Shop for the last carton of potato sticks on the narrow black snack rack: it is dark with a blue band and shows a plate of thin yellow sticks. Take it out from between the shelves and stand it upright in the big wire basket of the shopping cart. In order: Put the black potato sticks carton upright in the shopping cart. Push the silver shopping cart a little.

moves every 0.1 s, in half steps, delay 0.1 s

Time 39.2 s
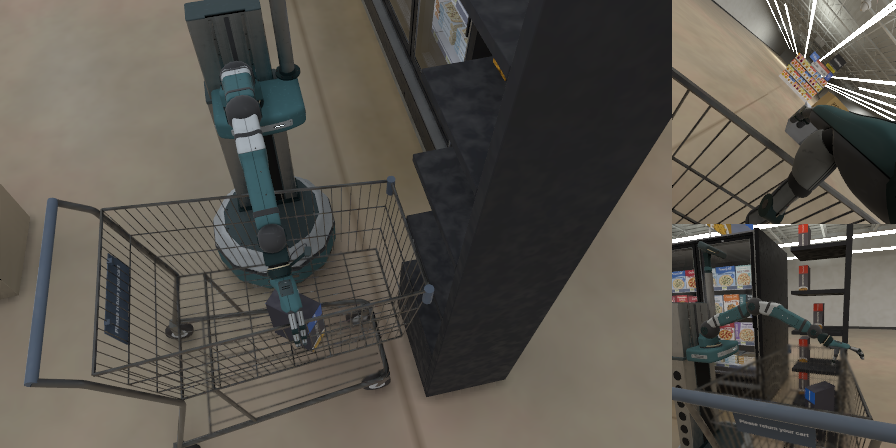C555 R460831399507595470523469408096t514466609i521628609m504629609e426757520

Rt501498497
hold
hold
hold
R499498502
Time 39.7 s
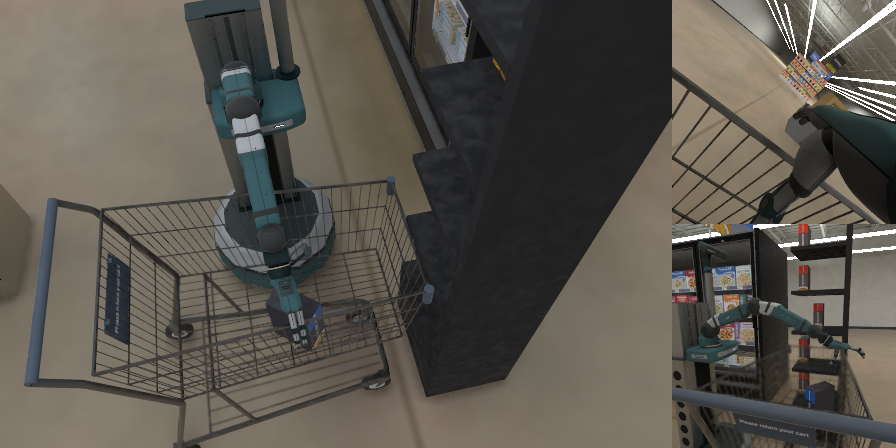C555 R460831399507595470523469408096t515464606i522629607m504631608e426757520

R499496502
R500486504
R497468510
R496452516
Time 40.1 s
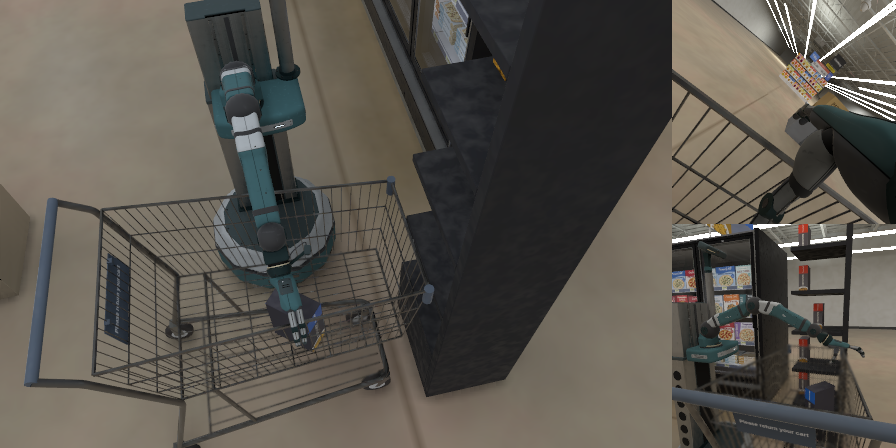C555 R460826401507595470523469408096t515464606i522629607m504631608e426754522

R494448519
R492444526500500500500
R490440534498500499500
R488434546496500500500
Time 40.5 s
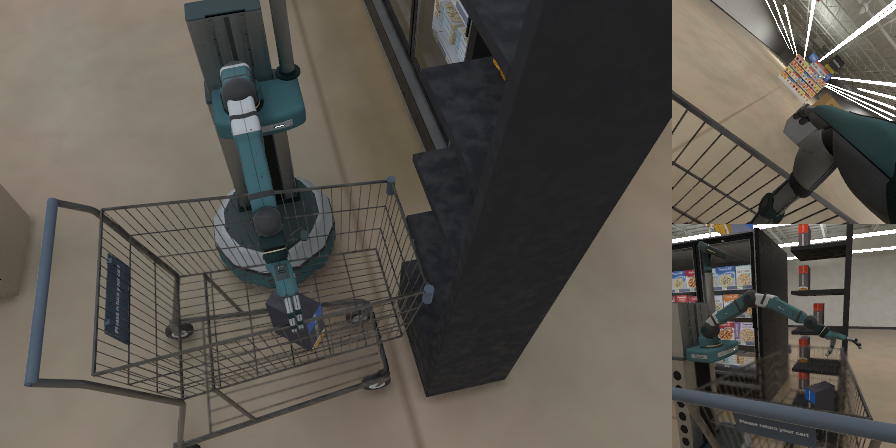C555 R458815406508595469523468408096t515464606i522629607m504631608e425743528

R484434557494500499500
R482434561494500499500
R482434561495500497500
R486442554497500498500
